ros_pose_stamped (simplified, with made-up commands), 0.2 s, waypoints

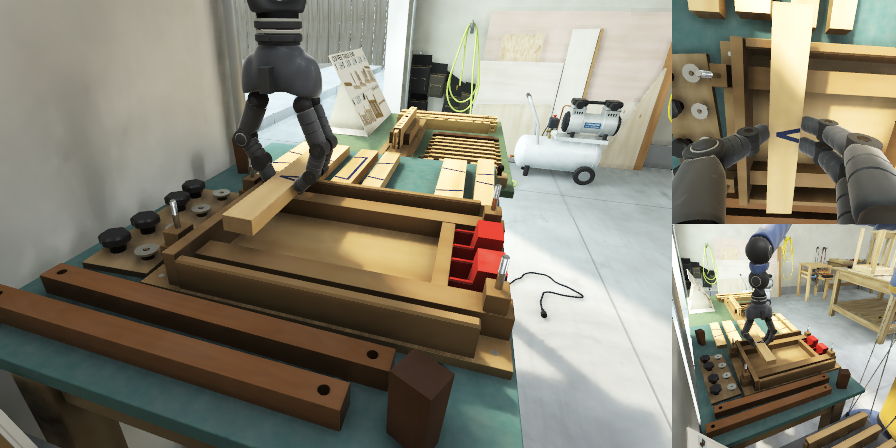R 779 -100 106, 0 0 -100, -97 -26 0, 35, tips 0 -29 175, 15 29 177, -15 29 177. Base. Camera 416 316 310, 49 -74 -46, -83 -55 1
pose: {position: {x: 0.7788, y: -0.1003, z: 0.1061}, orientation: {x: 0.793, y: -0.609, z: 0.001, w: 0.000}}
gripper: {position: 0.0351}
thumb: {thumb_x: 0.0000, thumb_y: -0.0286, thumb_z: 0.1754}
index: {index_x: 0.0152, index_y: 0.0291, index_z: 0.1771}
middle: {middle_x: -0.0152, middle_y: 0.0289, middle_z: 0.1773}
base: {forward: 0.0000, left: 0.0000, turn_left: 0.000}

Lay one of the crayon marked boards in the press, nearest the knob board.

pose: {position: {x: 0.7843, y: -0.0753, z: 0.1005}, orientation: {x: 0.793, y: -0.609, z: 0.002, w: -0.002}}
gripper: {position: 0.0205}
thumb: {thumb_x: 0.0000, thumb_y: -0.0087, thumb_z: 0.1685}
index: {index_x: 0.0152, index_y: 0.0134, index_z: 0.1723}
middle: {middle_x: -0.0152, middle_y: 0.0113, middle_z: 0.1724}
